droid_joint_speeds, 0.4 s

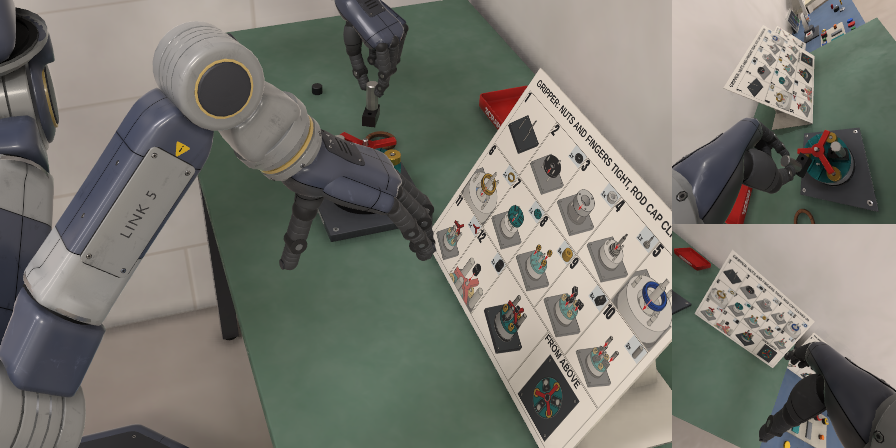R joints 90 71 -50 118 77 -99 15, 375 -380 327, 0 0 -100, 100 0 0, 96, tips 15 -12 123, 21 106 124, 4 106 125, -13 107 122, -28 104 102. L joints 43 87 -97 81 107 -47 -31, 557 120 179, 1 -3 -100, -50 86 -3, 5, tips 15 -34 124, 16 -61 125, 7 -45 63, -10 -43 56, -22 -42 51. Torso joints 657. Base. Camera 199 -973 865, 20 74 -64, 96 -28 -2

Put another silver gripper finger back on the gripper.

[0.00, 0.00, 0.00, 0.00, 0.00, 0.00, 0.00, 0.00, 0.000, 0.000, 0.000, 0.000, 0.000, 0.000, 0.000, 0.000, 0.000, 0.000, 0.000, 0.000, 0.000, 0.000, 0.000, 0.04, -0.28, -0.01, -0.10, -0.03, 0.07, -0.25, 1.00, 0.000, 0.000, 0.000, 0.000, 0.000, 0.000, 0.000, 0.000, 0.000, 0.000, 0.000, 0.000, 0.000, 0.000, 0.000, 0.000, 0.000, 0.000, 0.000]
